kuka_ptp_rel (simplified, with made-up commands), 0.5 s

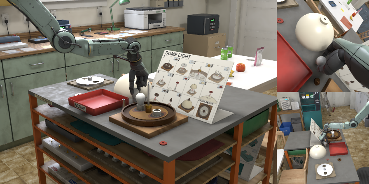R joints -6 30 58 13 -70 -37, 683 114 62, -20 -17 -96, 73 63 -26, 23, tips 20 26 149, 20 83 150, 8 54 76, -13 52 67. Torso joints 836. Base. Camera 147 -1456 606, 32 90 -31, 94 -34 -1

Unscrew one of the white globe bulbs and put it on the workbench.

GRIP(30.0)
SET_thumb({thumb_x -0.2, thumb_y -9.5, thumb_z 0.2})
SET_index({index_x -0.2, index_y 10.1, index_z 0.3})
SET_middle({middle_x 0.0, middle_y -0.5, middle_z 2.0})
SET_ring({ring_x 0.0, ring_y -0.5, ring_z 2.0})
